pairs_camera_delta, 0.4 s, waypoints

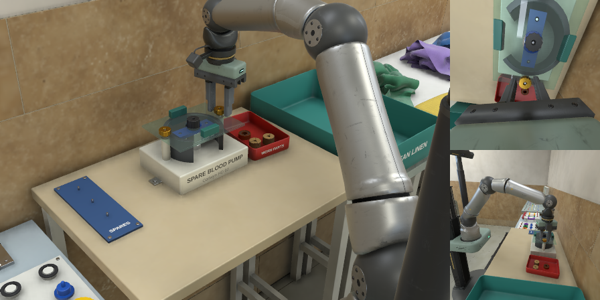R -12 -97 1291, -1 86 51, -83 -29 47, 35. Camera 710, 1 -86 -52

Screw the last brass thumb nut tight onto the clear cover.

position x=+0 y=+0 z=+0 rotation rx=+0.0 ry=+0.3 rz=+0.2 grip=-35
